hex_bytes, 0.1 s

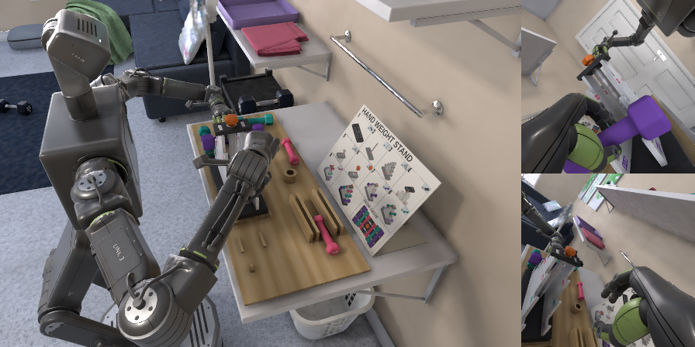R -10 594 731, 8 88 46, 15 -47 87, 35, tips 15 22 124, 24 72 125, 6 72 125, -10 40 66, -21 39 60. L -134 828 1151, 26 69 -68, -24 72 65, 23, tips 15 -26 124, 25 -64 125, 7 -65 124, -11 -43 56, -22 -42 51. Base. Camera 953, 0 66 75, 100 1 0

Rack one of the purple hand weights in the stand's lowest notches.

800800800800800800A1E8008008008008008008008008008008008008008008008177F882582B82B824E9E800800800800800800800800800800800800800800800800800800
